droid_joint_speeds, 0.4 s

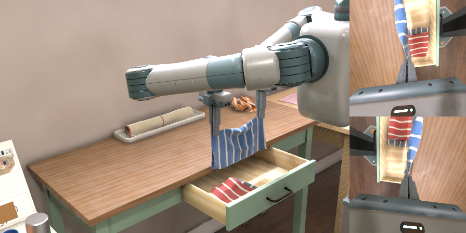R joints 95 33 -110 127 82 -74 5, 454 -122 1013, -1 0 -100, 100 -1 -1, 2. L joints 80 39 -92 128 78 -89 0, 457 145 1014, 0 0 -100, -100 0 0, 3. Torso joints 838. Base. Camera -589 1182 1622, 73 -59 -34, -64 -77 -4

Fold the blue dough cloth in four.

[-0.04, -0.03, 0.00, -0.31, 0.06, 0.05, -0.29, 0.99, -0.02, -0.05, 0.01, -0.33, 0.01, 0.06, -0.27, 0.96, -0.003, 0.000, 0.000, 0.000]
